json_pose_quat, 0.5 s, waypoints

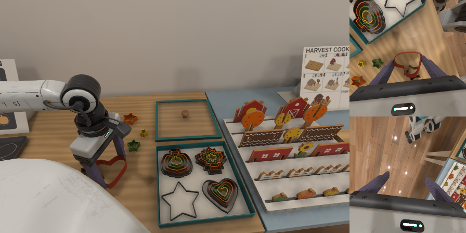R 300 -369 324, 0 0 -100, 56 83 0, 128. L 238 383 83, 0 1 -100, -91 -40 0, 96. Base. Head 40 40. Camera 135 55 526, 58 49 -64, 65 -76 0
{"right": {"position": [0.300, -0.369, 0.324], "rotation": [0.002, 0.295, 0.956, 0.000], "gripper": 0.128}, "left": {"position": [0.238, 0.383, 0.083], "rotation": [0.005, -0.838, 0.546, 0.004], "gripper": 0.096}, "base": [0.000, 0.000, 0.000], "head": [0.701, 0.699]}

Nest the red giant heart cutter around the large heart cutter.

{"right": {"position": [0.300, -0.370, 0.324], "rotation": [0.001, 0.295, 0.956, 0.000]}, "left": {"position": [0.343, 0.227, 0.083], "rotation": [0.001, -0.810, 0.587, 0.000], "gripper": 0.089}, "head": [0.700, 0.699]}
